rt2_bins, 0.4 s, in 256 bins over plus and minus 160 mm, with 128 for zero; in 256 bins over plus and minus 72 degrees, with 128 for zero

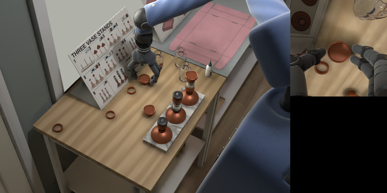R 833 -235 39, -1 -1 -100, -80 -60 1, 61, tips 0 -42 177, 15 41 178, -15 41 178. Base. Camera -178 660 1399, 50 -45 -74, -66 -75 1

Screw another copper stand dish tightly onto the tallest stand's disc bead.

0 128 128 127 128 128 128 171 128 132 128 128 124 128 128 124 128 128 128 128
